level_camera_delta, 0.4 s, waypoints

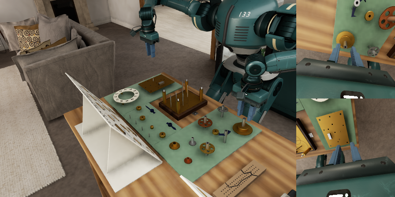R -30 452 1089, 1 100 0, -56 0 83, 28. L 315 545 638, 0 100 0, -56 0 83, 32. Base. Camera 621, -6 56 83, 99 10 0

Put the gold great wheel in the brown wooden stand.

L500518500500500500500 B500500500
